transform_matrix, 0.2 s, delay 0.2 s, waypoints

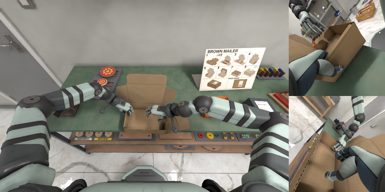R 416 -52 906, 9 15 -99, 39 91 17, 53, tips 12 6 104, 17 72 105, 3 72 105, -11 73 102. L 480 112 829, -3 -7 -100, 16 98 -7, 3, tips 17 -35 104, 19 -51 104, 4 -51 102, -10 -49 102. Base. Head 0 52. Camera 129 -1 1471, 61 0 -79, 0 -100 0
right matrix: -0.918 0.387 0.087 0.416 0.396 0.907 0.146 -0.052 -0.023 0.168 -0.985 0.906; gripper: 0.053; thumb: 0.012 0.006 0.104; index: 0.017 0.072 0.105; middle: 0.003 0.072 0.105; ring: -0.011 0.073 0.102
left matrix: -0.986 0.164 -0.025 0.480 0.165 0.984 -0.069 0.112 0.014 -0.072 -0.997 0.829; gripper: 0.003; thumb: 0.017 -0.035 0.104; index: 0.019 -0.051 0.104; middle: 0.004 -0.051 0.102; ring: -0.010 -0.049 0.102
base: 0.000 0.000 0.000
head: 0.001 0.909

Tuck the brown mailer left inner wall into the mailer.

right matrix: -0.730 0.653 0.201 0.371 0.683 0.703 0.198 0.003 -0.012 0.282 -0.959 0.918; thumb: 0.013 0.006 0.104; middle: 0.003 0.071 0.105
left matrix: -0.986 0.162 -0.027 0.480 0.164 0.983 -0.076 0.113 0.014 -0.080 -0.997 0.828; gripper: 0.000; thumb: 0.017 -0.062 0.088; index: 0.017 -0.035 0.098; middle: 0.004 -0.046 0.100; ring: -0.010 -0.047 0.101
head: 0.002 0.907
